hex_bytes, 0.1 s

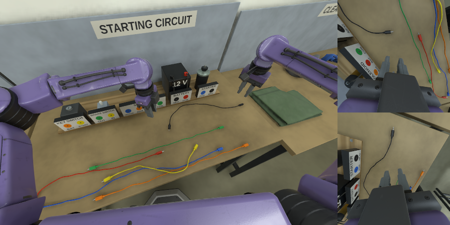R 361 418 442, 4 100 4, 71 0 -71, 24. L -77 448 343, 9 100 -4, -35 -1 -94, 24. Base. Head -5 53. Camera 1487, 0 80 61, 100 0 0

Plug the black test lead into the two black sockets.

88A8048707FC802861BE684C7B38507DB7FF946BE4800800800800800
